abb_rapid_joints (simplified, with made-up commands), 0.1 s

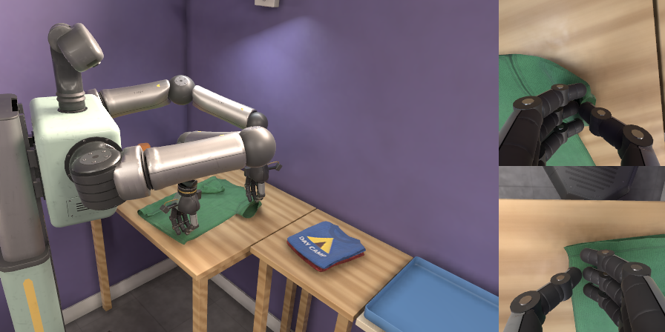R joints 100 16 -108 128 -68 -2 90, 343 -21 44, -2 7 -100, -34 94 7, 0, tips 0 -9 145, 23 8 147, 0 9 147, -23 7 147. L joints 103 -2 -122 58 -68 28 -125, 637 18 72, 0 0 -100, -13 -99 0, 0, tips 0 6 142, 23 -5 144, 0 -11 146, -23 -3 144. Torso joints 675. Base. Camera -33 -1016 788, 47 77 -43, 87 -49 6
T_ROB_R: MoveAbsJ [100.3,16.2,-107.8,127.6,-68.1,-1.6,89.5], v10, fine, tool0;
T_ROB_R: g_MoveTo 0.1;
T_ROB_R: Set_thumb [0.0,-9.3,144.9];
T_ROB_R: Set_index [23.0,7.6,146.6];
T_ROB_R: Set_middle [0.0,8.5,146.5];
T_ROB_R: Set_ring [-23.0,7.4,146.8];
T_ROB_L: MoveAbsJ [103.2,-2.1,-121.9,58.3,-68.4,27.7,-125.1], v10, fine, tool0;
T_ROB_L: g_MoveTo 0.0;
T_ROB_L: Set_thumb [0.0,5.6,142.5];
T_ROB_L: Set_index [23.0,-4.6,144.4];
T_ROB_L: Set_middle [0.0,-10.7,146.4];
T_ROB_L: Set_ring [-23.0,-3.4,144.2];
Set_torso [674.7];
Set_base [0.0,0.0,0.0];

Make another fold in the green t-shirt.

T_ROB_R: MoveAbsJ [99.6,18.3,-108.0,128.2,-66.9,-2.3,87.8], v100, fine, tool0;
T_ROB_R: g_MoveTo 5.8;
T_ROB_R: Set_thumb [0.0,-13.2,144.9];
T_ROB_R: Set_index [23.0,11.6,146.6];
T_ROB_R: Set_middle [0.0,12.5,146.5];
T_ROB_R: Set_ring [-23.0,12.4,146.8];
T_ROB_L: Set_thumb [0.0,1.4,140.2];
T_ROB_L: Set_index [23.0,-4.4,144.4];
T_ROB_L: Set_middle [0.0,-4.9,144.4];
T_ROB_L: Set_ring [-23.0,-3.6,144.2];
Set_base [0.0,0.1,0.0];
